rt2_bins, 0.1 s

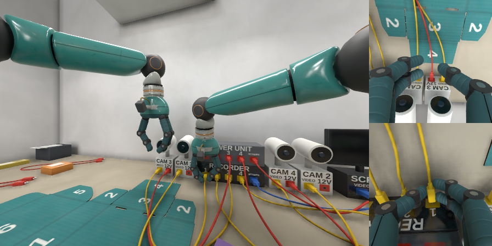R 626 -10 878, 24 -3 -97, 15 99 1, 8, tips 0 -12 146, 12 11 147, -12 14 146. L 555 143 992, 6 -1 -100, 15 99 0, 21, tips 0 19 146, 12 -18 147, -12 -18 146. Base. Head 7 0. Camera 195 11 1064, 99 12 0, 12 -99 0

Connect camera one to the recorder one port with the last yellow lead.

0 130 128 128 128 128 128 255 128 134 123 128 123 125 128 124 125 128 128 128 128 128 128 214 128 128 128 128 128 128 128 128 128 128 128 128 128 128
